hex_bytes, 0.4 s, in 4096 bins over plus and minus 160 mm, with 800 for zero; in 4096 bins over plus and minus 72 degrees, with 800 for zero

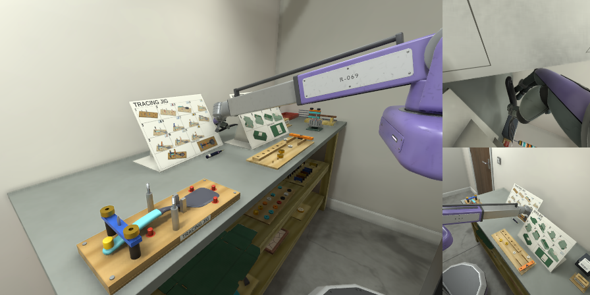R 25 290 1224, 59 57 58, -70 0 71, 17, tips 15 31 122, 23 65 123, 7 62 122, -8 28 65, -17 31 57. Base. Camera 358, 0 32 95, 100 1 0

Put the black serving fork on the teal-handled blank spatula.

61F7DD6CF8557A4831F81800800800800800800800800800800800800800800800800800800
